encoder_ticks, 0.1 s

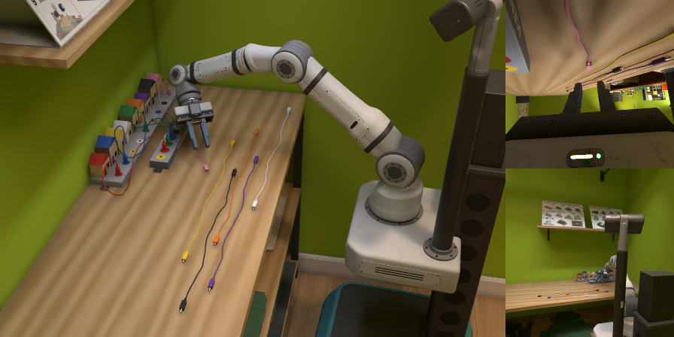R joints 10 49 66 38 106 42, 627 35 62, -46 68 -58, -83 -56 -1, 25. Torso joints 356. Base. Camera 44 1519 1080, 23 -79 -57, -96 -27 -1
2160,2603,2797,2478,3253,2530,25,356,0,0,2048

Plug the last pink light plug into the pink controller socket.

2158,2609,2810,2482,3238,2521,25,356,0,0,2048
